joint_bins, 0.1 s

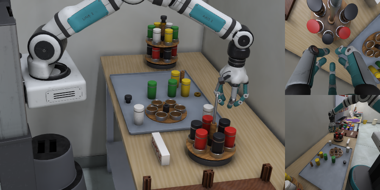R joints 21 48 71 1 64 -88, 671 -234 180, -3 3 -100, 40 91 1, 36, tips 0 -26 147, 25 -8 147, 16 21 146, -15 21 147, -25 -8 146. Torso joints 719. Base. Camera -131 -1327 873, 34 82 -46, 93 -37 3

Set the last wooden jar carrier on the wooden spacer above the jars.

122 120 145 128 118 134 59 128 128 128 128 128 128 128 128 128 128 128 128 128 128 128 128 128 128 128
